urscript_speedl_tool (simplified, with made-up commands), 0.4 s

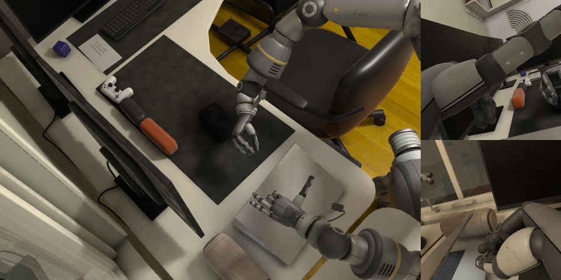R -73 1119 619, 42 47 -78, -81 -18 -55, 2, tips 13 29 105, 18 43 106, 4 45 106, -10 45 102, -23 49 92. L -16 1051 436, -33 69 64, 74 61 -29, 0, tips 104 -16 34, 16 -26 80, 4 -29 81, -11 -93 101, -30 -101 75. Camera 1252, -16 85 51, 98 18 0

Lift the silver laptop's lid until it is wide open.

right: speedl(in_tool([-0.048, -0.053, 0.082, 0.44, 0.02, -0.45]), a=5)
right: rq_move(255)
right: set_thumb([0.000, 0.011, 0.000])
right: set_index([0.000, 0.000, 0.000])
right: set_middle([0.000, -0.004, 0.000])
right: set_ring([0.000, 0.000, 0.000])
right: set_little([0.000, -0.008, 0.000])
left: speedl(in_tool([0.024, -0.043, 0.174, -0.32, -0.49, 0.41]), a=5)
left: rq_move(255)
left: set_thumb([0.000, 0.000, 0.000])
left: set_index([0.000, 0.000, 0.000])
left: set_middle([0.000, 0.000, 0.000])
left: set_ring([0.000, 0.000, 0.000])
left: set_little([0.000, 0.000, 0.000])
